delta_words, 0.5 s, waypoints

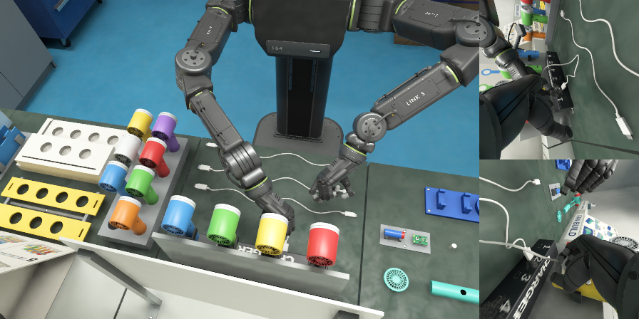R 7 795 297, -17 77 -62, 97 1 -25, 0, tips 15 32 89, 17 44 90, 6 36 61, -8 34 54, -18 33 49. L 149 801 382, 9 77 -63, 99 0 15, 27, tips 13 -12 91, 13 -67 91, 5 -37 62, -8 -34 56, -18 -33 50. Base. Camera 1701, -8 83 54, 99 10 0

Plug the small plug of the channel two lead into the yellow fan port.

R left 4 near 10 tipaway 0 open 1t499500501i499501501m500500501r500499502l500500501 L right 0 open 1t500500500i500499500m500500500r500500499l500500500 B500500500
